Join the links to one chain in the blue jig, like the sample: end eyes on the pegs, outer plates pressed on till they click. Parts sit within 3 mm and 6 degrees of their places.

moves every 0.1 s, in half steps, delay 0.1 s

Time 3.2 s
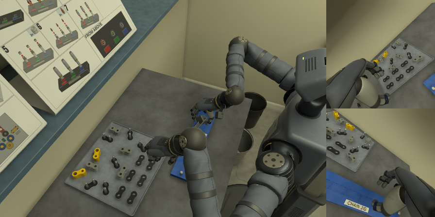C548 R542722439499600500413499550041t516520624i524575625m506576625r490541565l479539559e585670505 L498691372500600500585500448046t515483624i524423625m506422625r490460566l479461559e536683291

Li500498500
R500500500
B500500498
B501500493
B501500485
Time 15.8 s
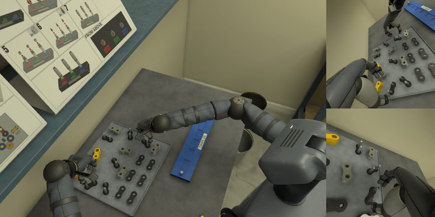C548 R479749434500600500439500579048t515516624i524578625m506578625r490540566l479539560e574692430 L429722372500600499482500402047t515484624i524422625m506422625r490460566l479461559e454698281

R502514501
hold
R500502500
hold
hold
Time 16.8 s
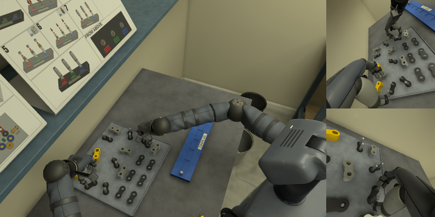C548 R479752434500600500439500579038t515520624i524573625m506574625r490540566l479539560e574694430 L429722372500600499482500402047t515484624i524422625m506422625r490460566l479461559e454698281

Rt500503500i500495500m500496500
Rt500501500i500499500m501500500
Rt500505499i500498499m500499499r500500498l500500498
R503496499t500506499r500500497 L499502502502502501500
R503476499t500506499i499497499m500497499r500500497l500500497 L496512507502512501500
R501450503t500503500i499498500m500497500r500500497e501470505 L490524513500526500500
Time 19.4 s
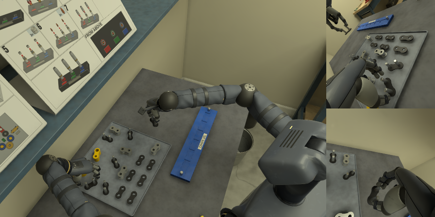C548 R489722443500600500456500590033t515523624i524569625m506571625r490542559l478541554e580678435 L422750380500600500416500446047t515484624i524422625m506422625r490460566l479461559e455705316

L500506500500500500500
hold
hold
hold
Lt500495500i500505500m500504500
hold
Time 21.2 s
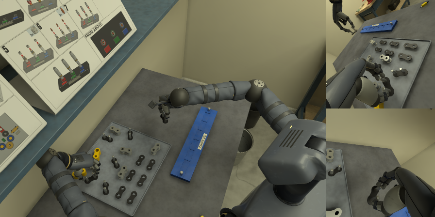C548 R504722450497600498470501595033t515523624i524569625m506571625r490542559l478541554e591678441 L426737381500600500418500443033t515477624i524430625m506428625r490460561l479460555e454702314

R613500553496544507500e591504527 L598434526500488500500
R614502554496546507500 L609448528501486498500
R613508553498546508500 L614464531501484498500t501494499m500503499r500499499
R612518550498546508500 L618482531501484498500
R610530549498544508500e588516504 L620492532501484498500
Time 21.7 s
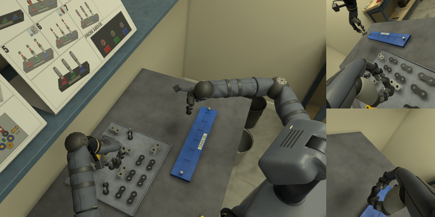C548 R534723465488599499511503599033t515523624i524569625m506571625r490542559l478541554e615680447 L454722389499600500426499433033t515477624i524430625m506428625r490459559l478459554e453703306

R606544549499540506500 L620498532501486498500e504512509
R587558541500530504500 L617500533501486498500e505508519
R560578528501520503500 L611500531501488498500
R533580514501512503500 L592500525501492498500
R511566504 L566500517501494498500
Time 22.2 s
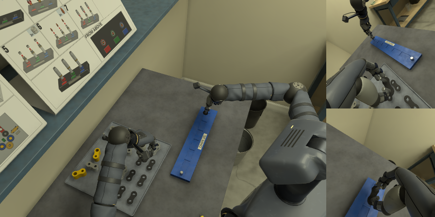C548 R556739475483598502539505592033t515523624i524569625m506571625r490542559l478541554e635687447 L485722398500600500434500425033t515477624i524430625m506428625r490458559l478459553e455706310

R500540500 L538500510
L515500502
L503498499
hold
hold
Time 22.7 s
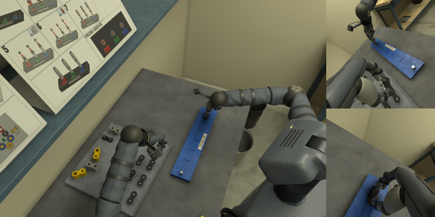C548 R557746475482598503540505592033t515523624i524569625m506571625r490542559l478541554e636691447 L493722399500600500436500423033t515477624i524430625m506428625r490458559l478459553e456707314

R500500500
hold
R500506500502500501500
R503512499502500504500
R503512499
R502506501
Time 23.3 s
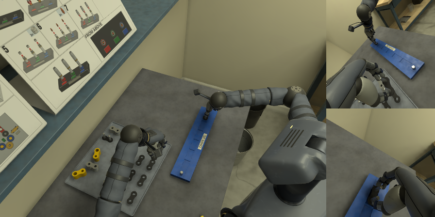C548 R557748475481598503540504592033t515523624i524569625m506571625r490542559l478541554e636692447 L492722400500600500436500423033t515477624i524430625m506428625r490458559l478459553e456707314

R501502503
R501502503503500499500
R503500499506500497500
R502500497507500495500
R500500496506500494500
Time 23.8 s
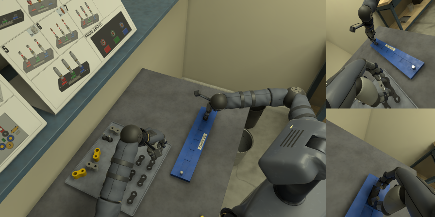C548 R557749476482598506540502592033t515522624i524569625m506571625r490542559l478541554e636693447 L492722399500600500436500423033t515477624i524430625m506428625r490458559l478459553e456707314

R499500497500500493500
R498500499495500488500
R497500501493500484500
R495502501492500482500
R494504503494500483500
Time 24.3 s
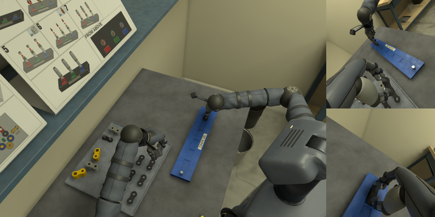C548 R557749475491599505539499592033t515522624i524569625m506571625r490542559l478541554e632692447 L492722400500600500436500423033t515477624i524430625m506428625r490458559l478459553e456707314

R495504501495500488500
R497502501497500494500
R500502500500500500500
R500502500501500505500
R500502500501500505500
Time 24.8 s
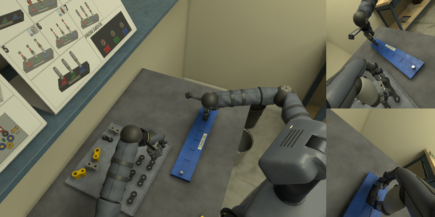C548 R556749476500600501539499592033t516522624i524569625m506571625r490542559l478541554e627692448 L492722400500600500436500423033t515477624i524430625m506428625r490458559l478459553e456707314

hold
Lt499495499m501504499
hold
Rt500505499m501498499
Rt500502500i500499500m500499500
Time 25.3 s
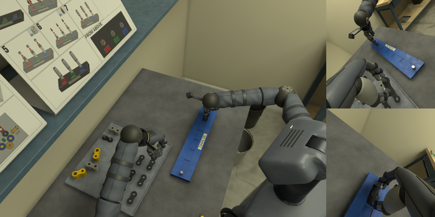C548 R556750476497600502539499592033t516522624i524569625m506571625r490542559l478541554e627692448 L492722400500600500436500423033t515477624i524430625m506429625r490458559l478459553e456707314

Rt500499500i500501500m500501500
Rt500498500i500502500m500502500
Rt500497500i500504500m500503500 Lt501494499m500503499
Rt500497500m500503500
hold
Ri500502500r500500502l500500501
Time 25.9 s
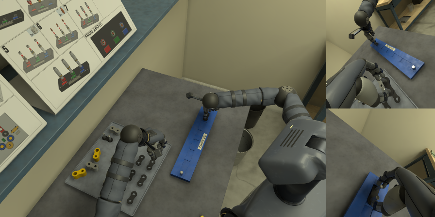C548 R556750476497600502539499592040t516519624i524573626m506574625r490542559l478541554e627692447 L492722400500600500436500423033t515477624i524430625m506429625r490458559l478459553e456707314

R500494500r500498503l500500502 L504500500500498500500
R500472500r501498503l500500503e499482502 L521508503498496499500
R496444502500494500500r500499503e501468503 L544516504495492497500
R483424509501470498500r500500502e508460502 L569524507492482493500
R469418517499444497500r500500502l500500502 L588530511490474490500
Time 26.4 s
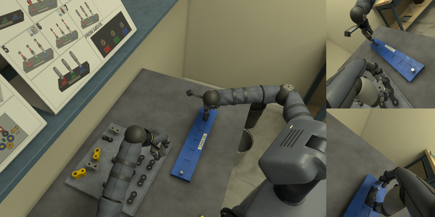C548 R555744476497600502538499593042t516518624i524575626m506575625r490540563l478541556e628689448 L497724400501600498438499421033t515477624i524430625m506429625r490458559l478459553e456708316

R461422524498432496500t499500500r500500502 L601536512488472489500
R455434527498434496500l501500501 L599544513489472487500t502494499i499503499
R459448523499448497500r500501502l501498502 L573562509492480491500
R468462516501464498500 L543576506496490495500
R482478508502480501500l500499501 L518566501499496497500
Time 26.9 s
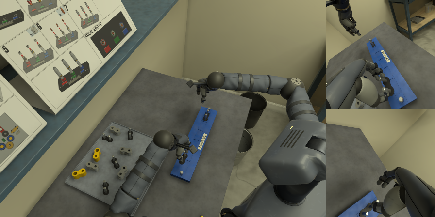C548 R546725482500600500485500599042t515518624i524575626m506575625r490540566l478540559e630680448 L521736403512599490458496409033t516477624i524430625m506429625r490458559l478459553e462717325

L504548498501498498500
L501524498
L500508500
R500500500
hold
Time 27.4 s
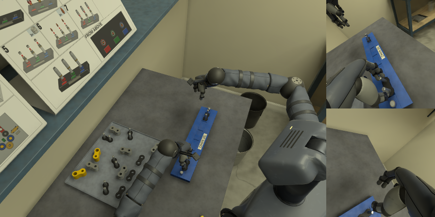C548 R543722483500600500476500597042t515518624i524575626m506575625r490541566l478539560e630680448 L524747403514599490460496409033t516477624i524430625m506429625r490458559l478459553e464722323

hold
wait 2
R498500499
hold
Lt499494499i499503500
hold
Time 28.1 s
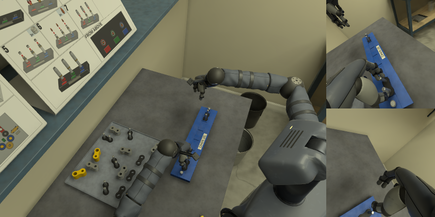C548 R543722483500600500477500597042t515518624i524575626m506575625r490541566l478539560e630680448 L523747403514599490460496409033t516477624i524430625m506429625r490458559l478459553e464722323

hold
hold
L499500502497502501500
L499504502
L499508502
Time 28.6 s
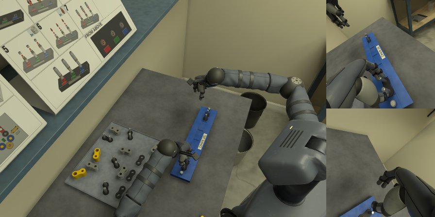C548 R543722483500600500477500597042t515518624i524575626m506575625r490541566l478539560e630680448 L523747403513599489459496409033t515477624i524430626m506429625r490458559l478459553e464722323

L500510500
L500506500
L502502501
L502500504503500499500
L500500500506500497500t502494499
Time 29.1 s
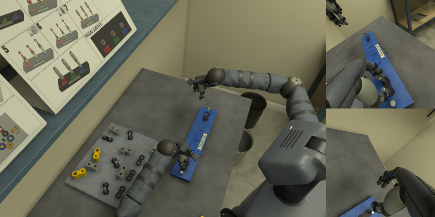C548 R543722483500600500477500597042t515518624i524575626m506575625r490541566l478539560e630680448 L523749404513598489459495409033t515477624i524430626m506429625r490458559l478459553e464723323

L498500496509500496500
L498500496507500500500
L497500498504500505500
L501500498506500510500
L505500499507500516500
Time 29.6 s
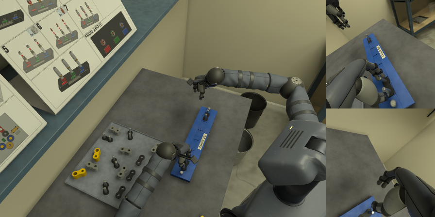C548 R543722483500600500477500597042t515518624i524575626m506575625r490541566l478539560e630680448 L523749404514599494459500409033t516477624i524430626m506429625r490458559l478459553e464724320

L506502497508500518500
L506502497508500518500t499494499e500492507
L505502496505500512500
L504502498501500505500
L503502499500500500500
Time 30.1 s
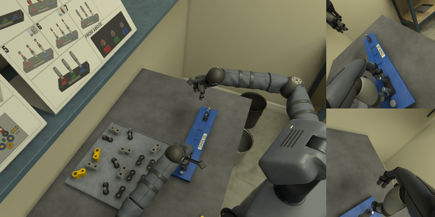C548 R543722483500600500477500597042t515518624i524575626m506575625r490541566l478539560e630679448 L524749403499600501459500409033t516477624i524430626m506429625r490458559l478459553e464723322

L500500500499500495500
hold
hold
hold
hold
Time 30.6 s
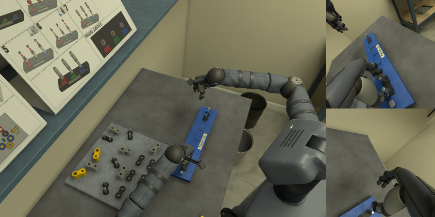C548 R543722483500600500477500597042t515518624i524575626m506575625r490541566l478539560e630679448 L524749403501600500459501409033t515477624i524430626m506429625r490458559l478459553e464723321

L500502500
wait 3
Rt500497501i499505501m500496498
Rt500488501i496515501m499483488
Rt500478500i495524500m499471468
Rt500475498i494523497m500476459
Rt501482497i495514496m501489466
Rm501498486
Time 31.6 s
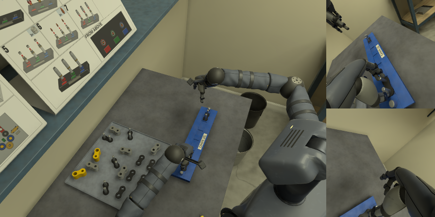C548 R543722483500600500477500597062t515496625i519601626m505546592r490541566l478539560e630679448 L524750403501600500459501409033t515477624i524430626m506429625r490458559l478459553e464723321

Rm501499494
Rt500499500m500500497
Rm500500497
hold
hold
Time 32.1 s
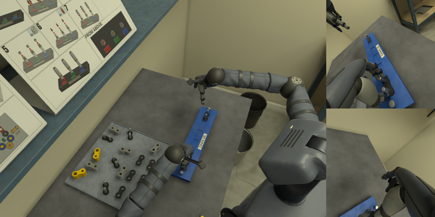C548 R543722483500600500477500597070t515488623i516602625m506544574r490541566l478539560e630679448 L524750403501600500459501409033t515477624i524430626m506429625r490458559l478459553e464723321

Rt500505501i499496500 L500502500t500496500i500502500
Rt500511501i499489500 Lt500499500i500501500m500501500
Rt500513501 Lt500501500i500499500m500499500
Rt500513500i500494499 Lt500502500i500497500m500497500
Rt499512500i500491499 Lt500503500i500496500m500496500
Rt500513500i500488500
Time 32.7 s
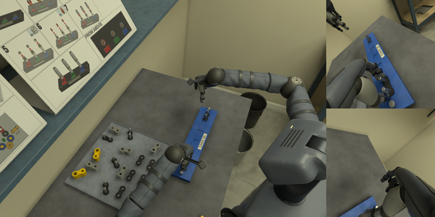C548 R543722483500600500477500597050t515502624i515590625m506544574r490541566l478539560e630679448 L524750403501600500459501409036t515479624i524429626m506427625r490458559l478459553e464723321

Rt500512500i500488500 Lt500501500i500497500m500499500r500500501l500500501
Rt500511500i500488500 Lt500501500r500500502l500501502
Rt500509500i500495500 Ll500502503
Rt500498500i500498500 Lr500500502l501502503
Rt501502499i501494499m500500499r500500499l501500499 Lr500500502l501501503
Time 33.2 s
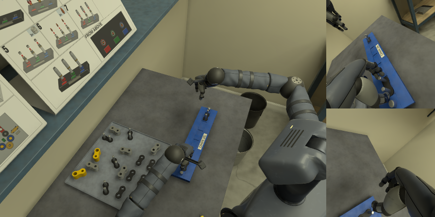C548 R543722483500600500477500597023t515520624i515573625m506543574r490541566l478539560e630679448 L524750403501600500459500409042t515481624i524424626m506425625r490459561l478460555e464723321

Rt500503500i500497500m500500501l501500500
Rt500503500i500498500m500501500 Lr500500502
Rt500506499i500495499m500500497r500500497l500500498 Ll500500501
Rt500501500i500498500m500501500r500499500l500501500 L501494498r499500502
Rt500505499i500495499m500500499r500500499l500500499 L500474500
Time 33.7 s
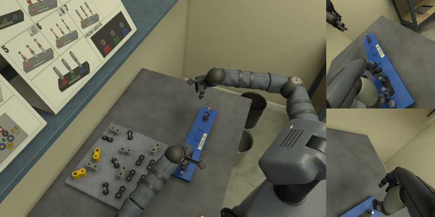C548 R543722483500600500477500597018t515523624i515569625m506544573r490540565l479539559e630679448 L524750403501600500459501409042t515481624i524424626m506425625r490459564l479461559e464723321

Rt500499501i500503501m500500502r500500502l500500501 L493448500500498500500
L471426502500488500500r500501501
L443416502500480500500
L419422504500472500500
L400434505499466502500r500500501
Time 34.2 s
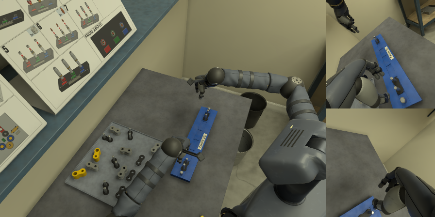C548 R543722483500600500477500597018t515524625i516570626m506544574r490540566l479539559e630679448 L518735403501600500466501406042t515482624i524424626m506425625r490459565l479461559e461716323

L390448506499462502500
L383462507500458500500
L380480508500456500500
L378496508499456502500
L378510508499458502500
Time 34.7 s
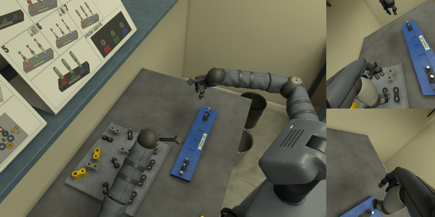C548 R543722483500600500477500597018t515524625i516570626m506544574r490540566l479539559e630679448 L488723405501600500502500400042t515482624i524424626m506425625r490460566l479461559e456707315

L380524508499460502500
L388544507501460503500
L395558507501462503500e500510479
L407568505500468500500
L425570503500476500500
